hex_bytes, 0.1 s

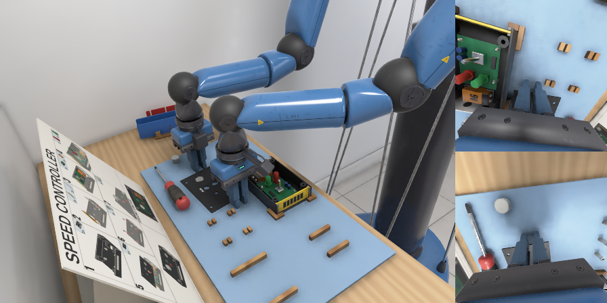R -134 546 726, -1 100 1, 82 0 58, 12. L -31 546 582, 0 100 -1, -81 0 -58, 12. Camera 566, -6 57 82, 99 10 0

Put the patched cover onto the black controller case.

7FD8017E6800800800DE57FE7FF7E6800800800DF7
